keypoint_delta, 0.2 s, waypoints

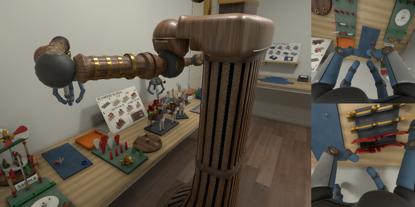R -5 587 1816, 0 100 0, -99 0 -13, 40, tips 0 -30 163, 146 0 158, 0 29 163, -144 0 159. L -454 329 930, 0 100 -1, 26 -1 -96, 39, tips 0 29 179, 30 0 179, 0 -29 179, -29 0 179. Base. Camera 711, -1 35 93, 100 2 0

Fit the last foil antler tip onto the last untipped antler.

R501501501495499499504499500t500500500i500500500m500500500r498500498 L453503472496500506500499497t500499500i500500500m500500500r500500500 B500500500
